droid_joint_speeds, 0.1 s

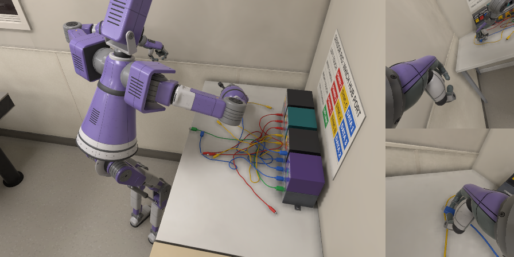R joints 84 63 -89 101 -145 42 -90, 546 -262 20, 11 31 -95, 94 -34 0, 5, tips 17 32 106, 18 60 107, 6 43 71, -10 41 62. L joints 105 81 -89 133 70 -41 22, 428 188 188, 14 -12 -98, -77 60 -19, 7, tips 17 -31 106, 18 -63 108, 6 -43 74, -10 -40 66. Torso joints 468. Base. Camera -531 -922 1041, 53 49 -69, 66 -75 -3

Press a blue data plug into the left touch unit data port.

[0.02, 0.02, 0.01, 0.02, 0.04, 0.02, -0.03, 1.00, 0.000, 0.000, 0.000, 0.000, 0.000, 0.000, -0.002, 0.000, -0.013, 0.000, 0.000, -0.014, 0.00, 0.00, 0.00, 0.00, 0.00, 0.00, 0.00, 0.92, 0.000, 0.000, 0.000, 0.000, 0.000, 0.000, 0.000, 0.000, 0.000, 0.000, 0.000, 0.000, 0.000, 0.000, 0.000, 0.00]
